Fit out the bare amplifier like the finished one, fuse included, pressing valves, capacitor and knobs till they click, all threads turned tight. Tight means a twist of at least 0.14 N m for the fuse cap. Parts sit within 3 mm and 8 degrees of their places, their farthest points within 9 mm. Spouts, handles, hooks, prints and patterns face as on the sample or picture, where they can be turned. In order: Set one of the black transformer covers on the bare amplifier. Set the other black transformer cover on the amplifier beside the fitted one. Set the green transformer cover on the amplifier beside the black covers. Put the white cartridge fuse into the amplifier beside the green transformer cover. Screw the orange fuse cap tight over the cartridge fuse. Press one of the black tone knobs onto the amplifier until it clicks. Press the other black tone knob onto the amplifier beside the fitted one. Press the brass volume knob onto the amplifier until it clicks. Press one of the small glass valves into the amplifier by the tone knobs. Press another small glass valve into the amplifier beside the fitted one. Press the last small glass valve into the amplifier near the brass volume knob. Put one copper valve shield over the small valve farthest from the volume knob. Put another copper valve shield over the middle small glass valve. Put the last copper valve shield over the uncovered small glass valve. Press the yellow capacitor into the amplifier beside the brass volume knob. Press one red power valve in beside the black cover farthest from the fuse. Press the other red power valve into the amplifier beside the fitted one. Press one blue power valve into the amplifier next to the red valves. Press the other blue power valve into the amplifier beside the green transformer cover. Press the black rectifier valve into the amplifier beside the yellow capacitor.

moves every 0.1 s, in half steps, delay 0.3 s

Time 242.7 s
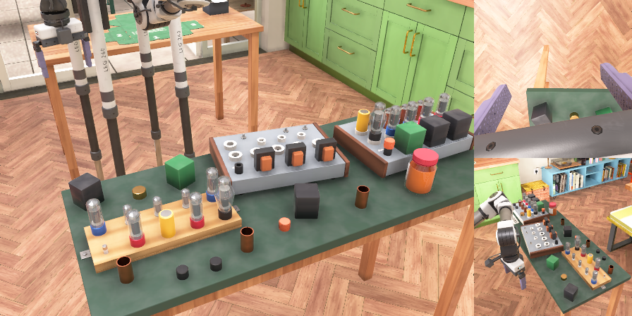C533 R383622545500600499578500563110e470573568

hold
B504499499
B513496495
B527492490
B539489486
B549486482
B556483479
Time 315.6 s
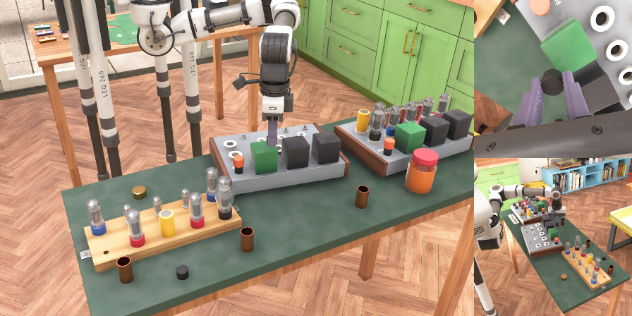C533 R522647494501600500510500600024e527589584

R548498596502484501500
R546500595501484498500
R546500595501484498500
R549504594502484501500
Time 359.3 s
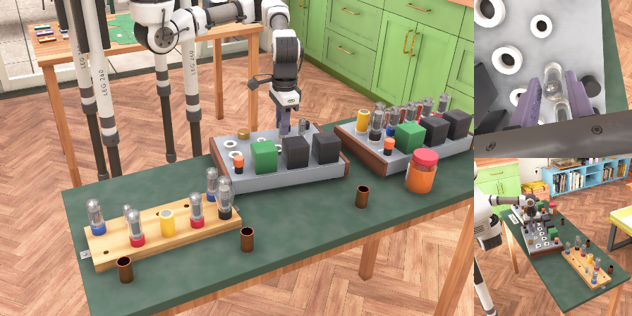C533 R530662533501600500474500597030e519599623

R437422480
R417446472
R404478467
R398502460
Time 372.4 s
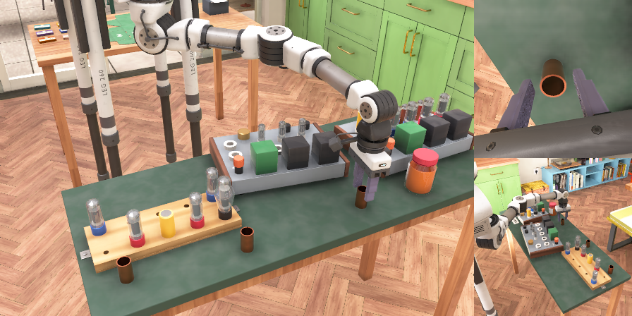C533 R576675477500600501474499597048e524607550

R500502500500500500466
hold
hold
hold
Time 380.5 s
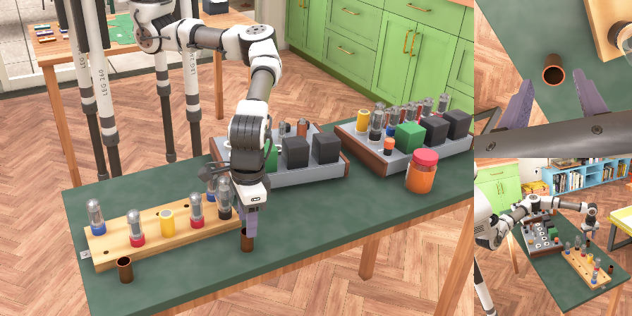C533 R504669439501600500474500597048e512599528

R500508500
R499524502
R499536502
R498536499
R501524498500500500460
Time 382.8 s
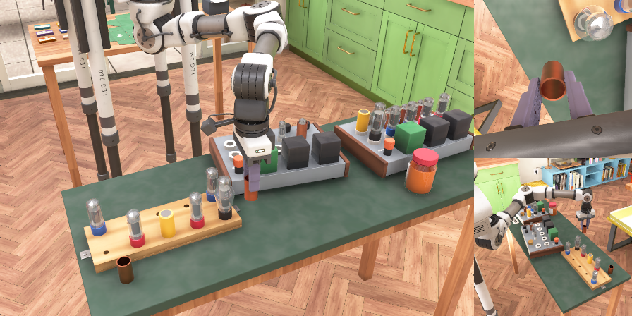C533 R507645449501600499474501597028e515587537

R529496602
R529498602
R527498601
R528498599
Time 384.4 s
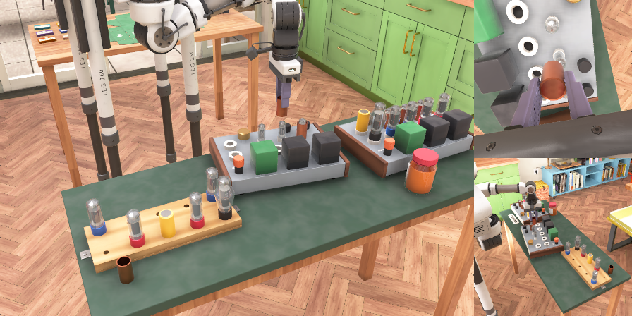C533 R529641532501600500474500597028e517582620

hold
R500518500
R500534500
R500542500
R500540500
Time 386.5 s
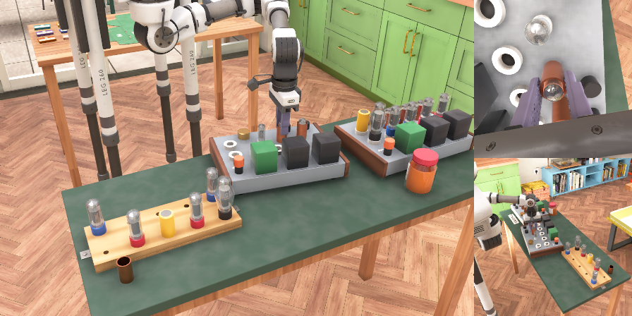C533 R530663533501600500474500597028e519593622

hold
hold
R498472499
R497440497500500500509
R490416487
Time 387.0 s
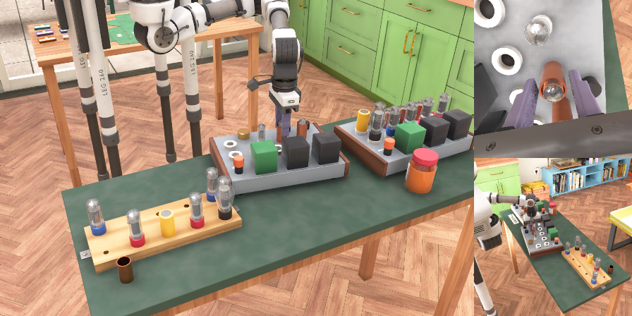C533 R530663533501600500474500597039e519593622

R482408476
R467418457
R455438439
R444466424
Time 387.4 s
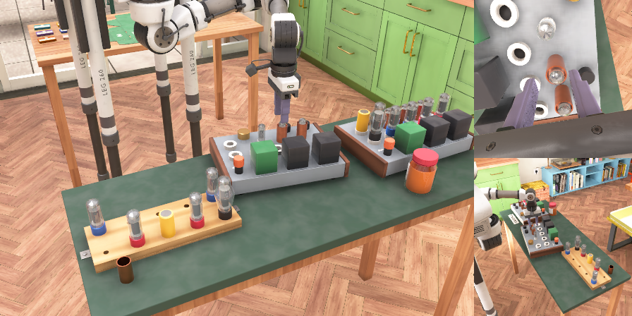C533 R529652532501600500474500597039e518587621

R436490417
R435506414
R435510414
R435510414
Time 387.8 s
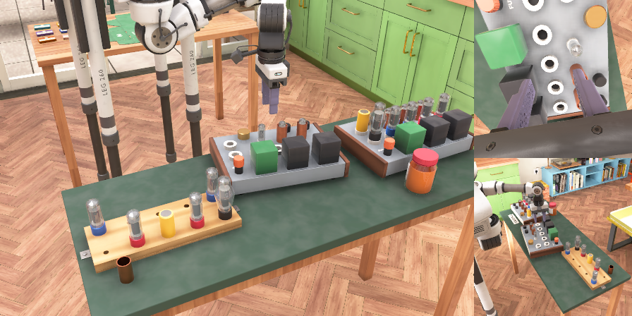C533 R518638518501600500474500597048e520579610

R434510416
R434510416
R437510415
R435510414
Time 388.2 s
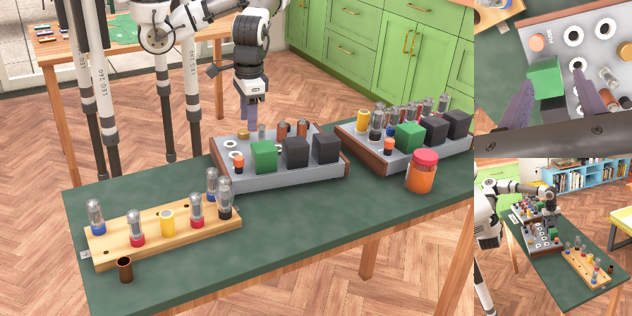C533 R504640499501600500474500597048e524577589

R435510414
R435510414
R436510417
R436510417
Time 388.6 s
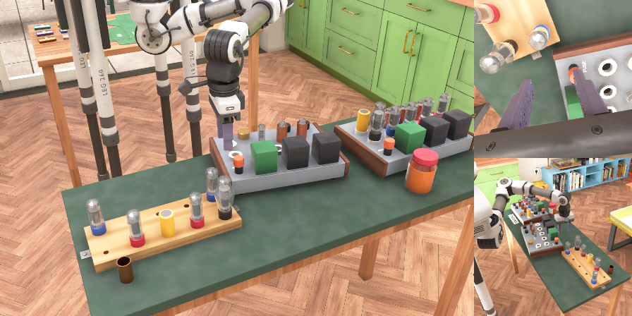C533 R490642480501600500474500597048e523577566

R437510415
R435510414
R434510416
R434510416
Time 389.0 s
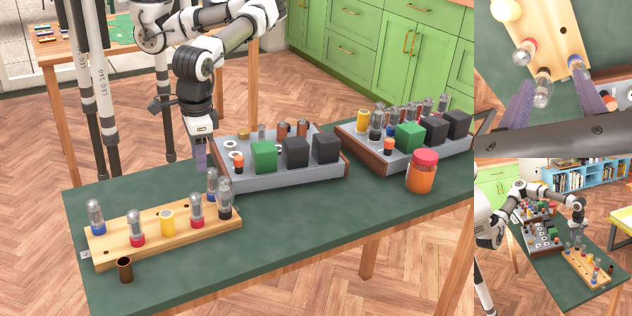C533 R476644462501600500474500597048e517579545

R437510415
R435512414
R437514415
R438524418
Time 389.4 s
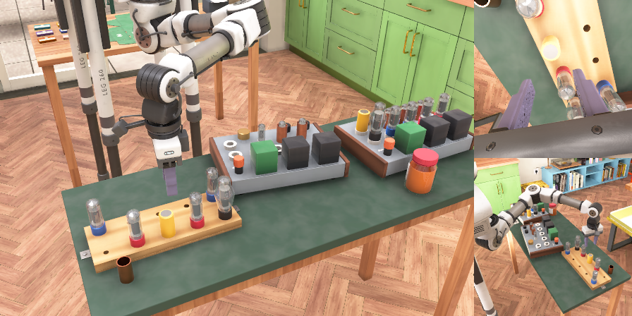C533 R462647443501600500474500597048e505582525

R442538424
R452562436
R467578453
R482576474
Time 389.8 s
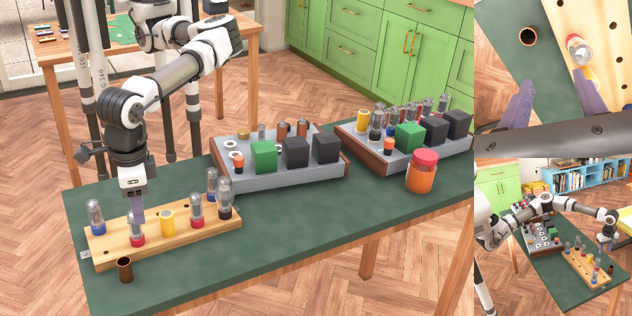C533 R448651425501600500474500597048e489587508

R494560489
R499532497
R501510498
hold
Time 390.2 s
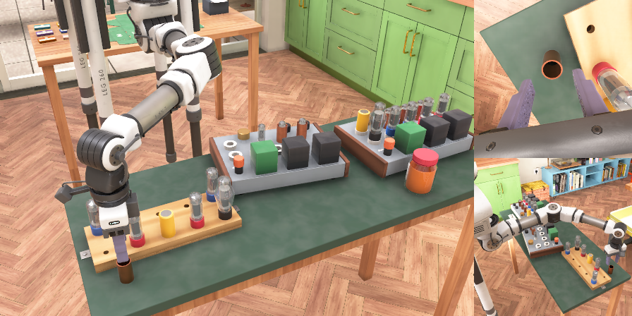C533 R442666417501600500474500597048e476597499

hold
R499516502
R499532502
R500538500
R500532500500500500460
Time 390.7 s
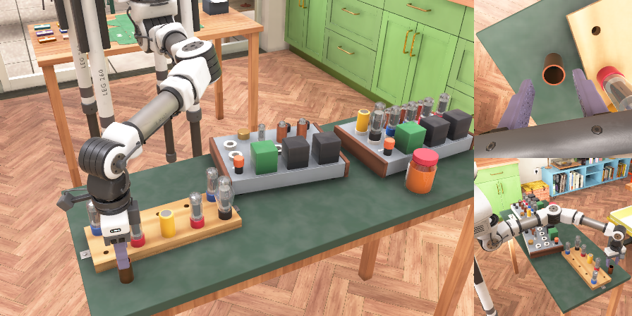C533 R442669417501600500474501597048e476599499

R500520500500500500460
R500508500500500500460
hold
R500500500500500500462
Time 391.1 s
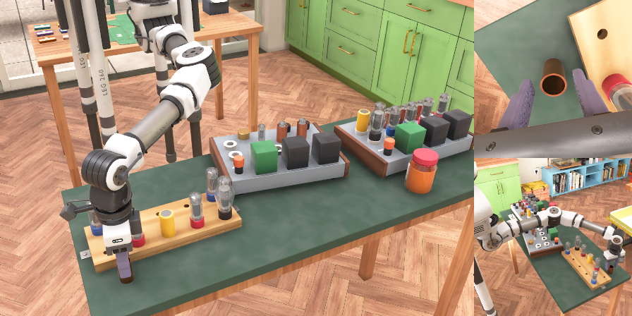C533 R442675417501600500474501597048e476603499

hold
hold
hold
hold
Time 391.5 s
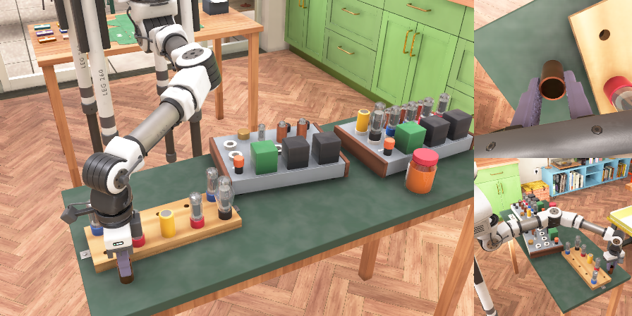C533 R442677417501600500474501597027e476603499

R499474502
R499446502
R504420506
R508404512
R515398521
R522404532
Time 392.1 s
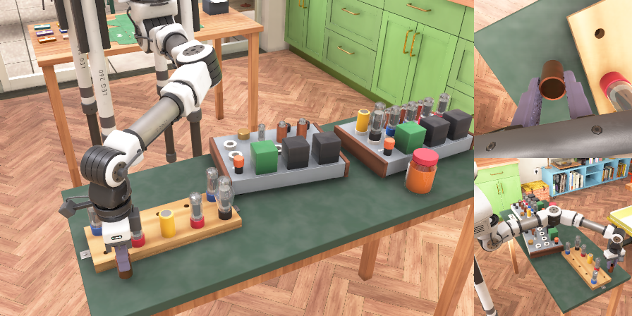C533 R441671417501600500474501597027e476601499

R534420550
R545438567
R553462579
R557484585
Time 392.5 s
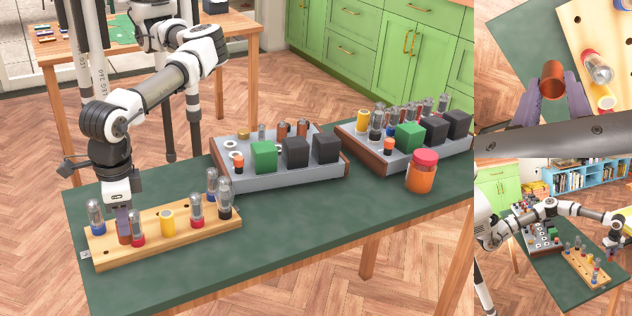C533 R444653420501600499474501597027e482589503

R560496588e573474578
R559498590
R559498590
R560500588
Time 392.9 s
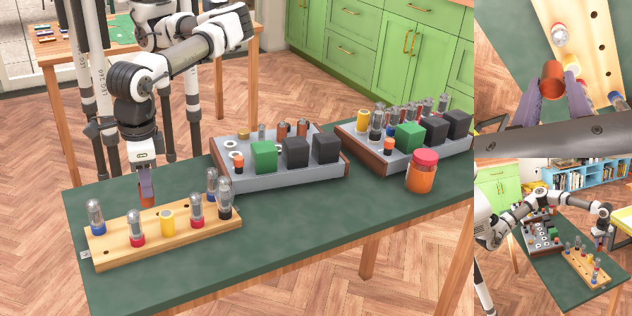C533 R455641437501600499474501597027e497581517

R558500587
R558500589
R559498590e550522592
R560498588e547532594
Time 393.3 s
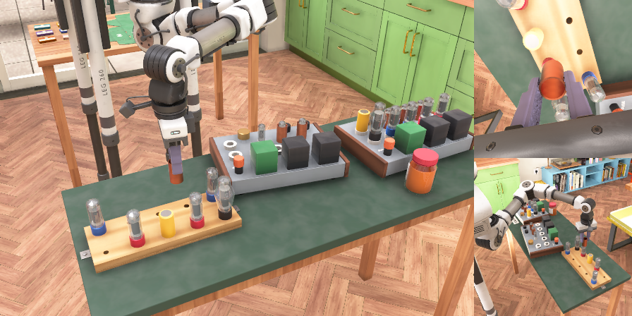C533 R468641456501600499474501597027e511577535

R560500588
R560498588
R558498589
R558498587
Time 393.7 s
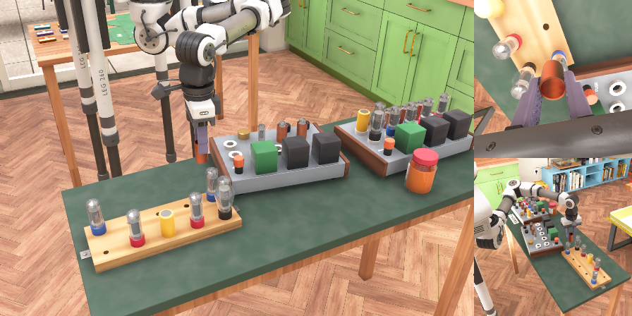C533 R480640476501600499474501597027e521580556

R560498588
R560498588
R558498589
R558498587
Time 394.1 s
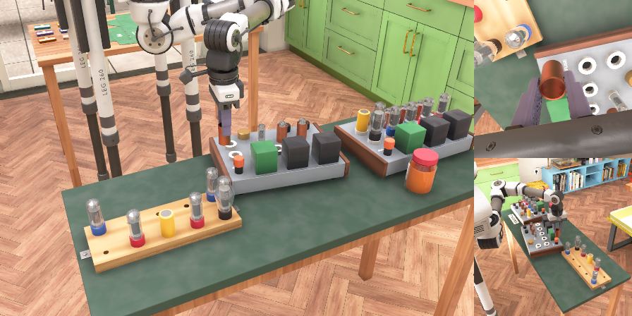C533 R493640495501600499474501597027e526581579

R558498587
R555502584e469500597
R544510564e472496573
R528518543
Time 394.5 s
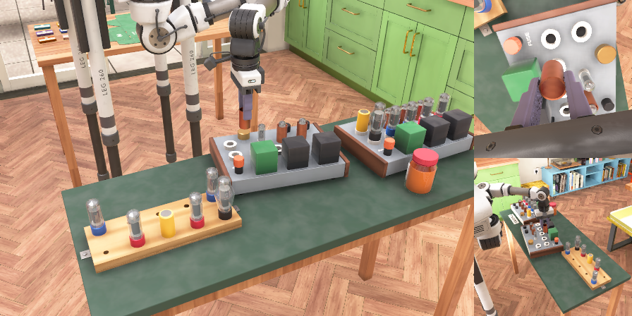C533 R506639514501600499474501597027e524583603

R514514520
R506506507
hold
hold
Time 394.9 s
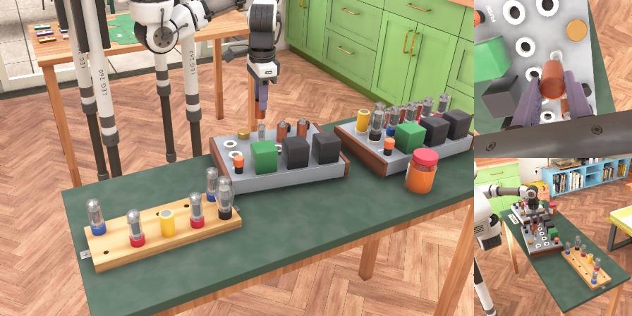C533 R514641528501600500474501596027e518585619

R500516500
R500534500
R501542498
R501540498
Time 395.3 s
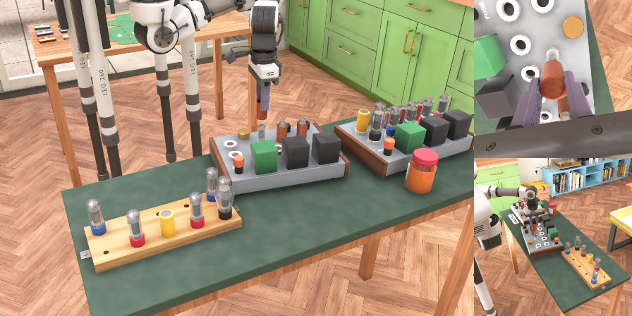C533 R516642530501600500474500597027e518585619

R500538500
R500538500
R500540500
R500538500
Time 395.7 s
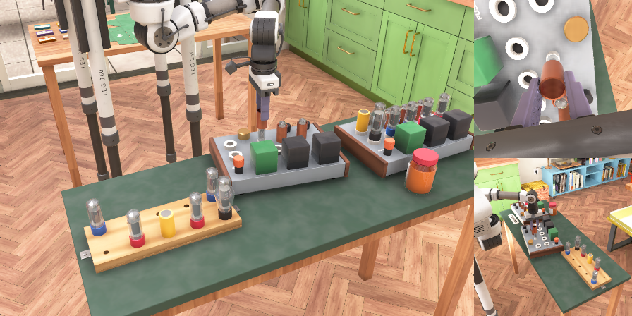C533 R516649529501600500474500597027e519589619

R498536499
R498532499
R499518502
hold
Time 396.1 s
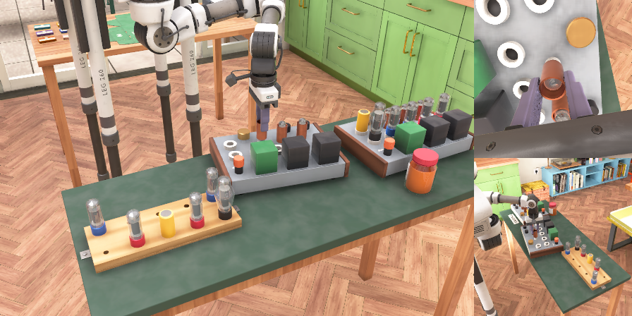C533 R516659529501600500474500597027e520593619

hold
hold
R500502500500500500511
hold
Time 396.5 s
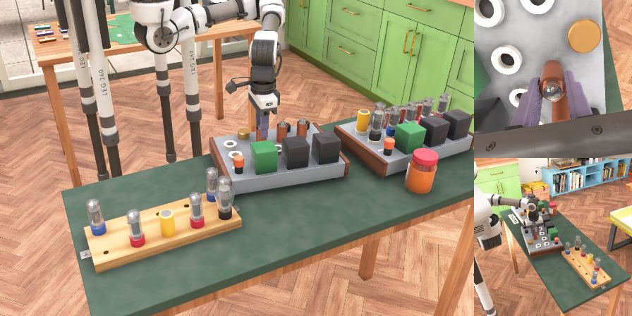C533 R516663529501600500474500597027e520595619

hold
hold
hold
hold
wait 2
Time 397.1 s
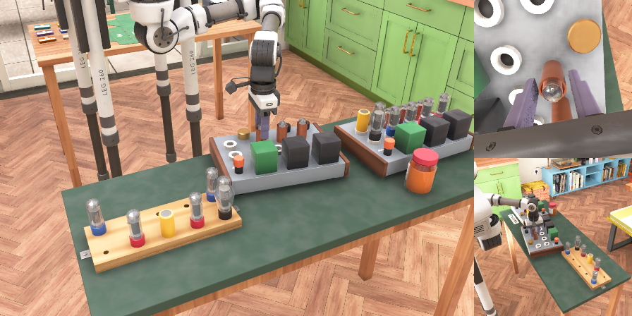C533 R516663530501600500474500597038e520595619

R499470497
R498436495500500500513
R491412486
R479408470
R465424448
R452448425
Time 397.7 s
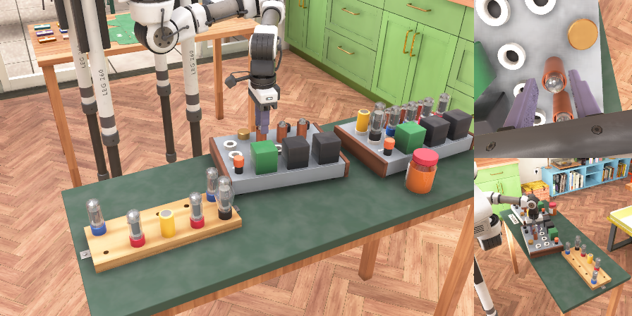C533 R515656529501600500474500597038e520591619

R444480414
R441506410
R439518410
R439520408
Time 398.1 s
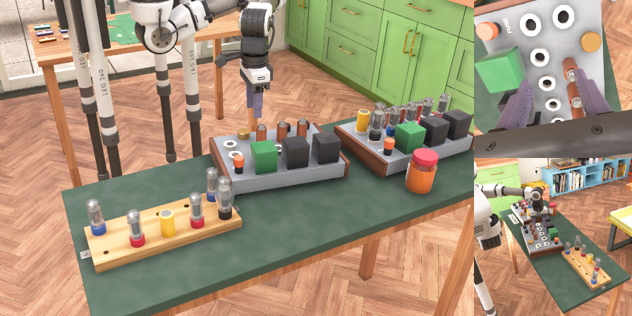C533 R508640518501600500474500597051e522582607

R438520407
R439520410
R439520410
R439520408
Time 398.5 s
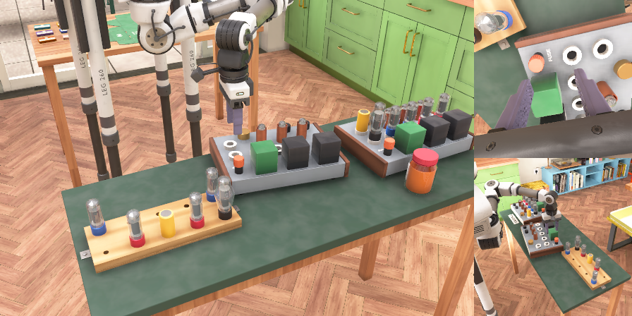C533 R495643498501600500474500597051e526580583

R439520408
R439520410
R439518410
R439520410
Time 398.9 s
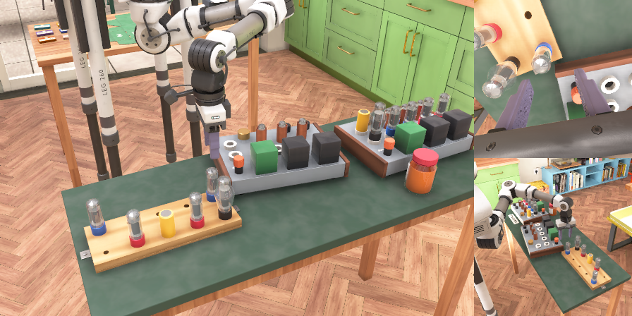C533 R482647478501600500474500597051e523581558

R441526410
R445532416
R459538439
R476540463
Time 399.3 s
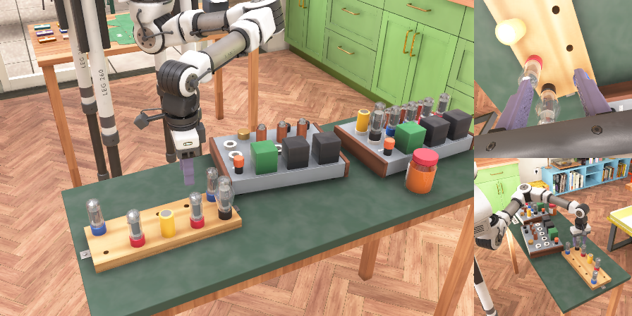C533 R471651461501600500474500597051e514585536

R491528484
hold
hold
hold
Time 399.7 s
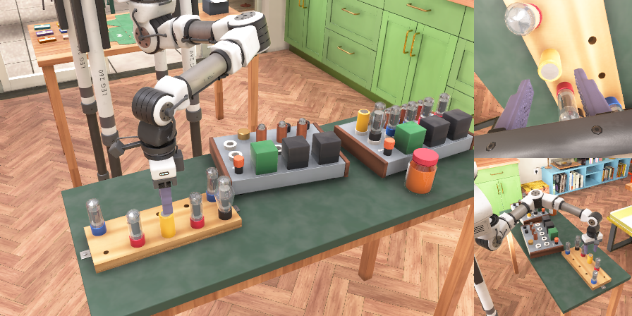C533 R460659445501600500474500597051e505590522

hold
R502522501
R501544503
R499550502
